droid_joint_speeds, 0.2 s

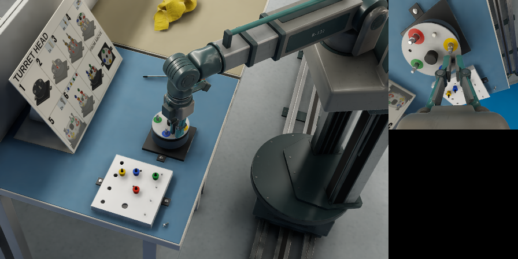R joints -25 90 63 63 0 -90 168, 580 252 888, 0 0 -100, -61 79 0, 7. Torso joints 622. Camera 725 1187 2065, -13 -62 -78, -99 12 7

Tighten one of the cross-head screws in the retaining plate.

[0.00, 0.00, 0.000, 0.000, 0.00, 0.00, 0.00, 1.00, 0.000]
